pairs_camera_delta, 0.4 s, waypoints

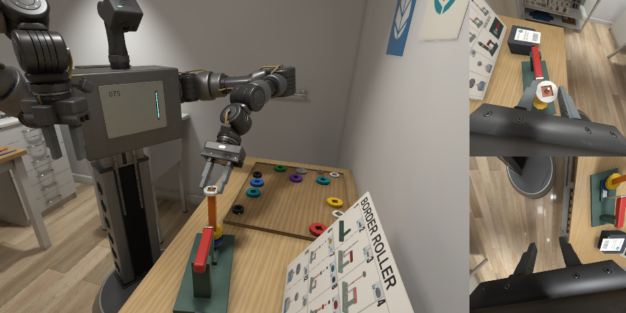R -365 -6 571, -1 92 40, 100 4 -6, 45. L -60 79 683, -31 89 -34, -91 -18 37, 40. Camera 1377, 1 -92 -40

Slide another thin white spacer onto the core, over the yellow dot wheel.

R: position x=+0 y=+0 z=+0 | L: position x=-1 y=+52 z=+22 grip=-10
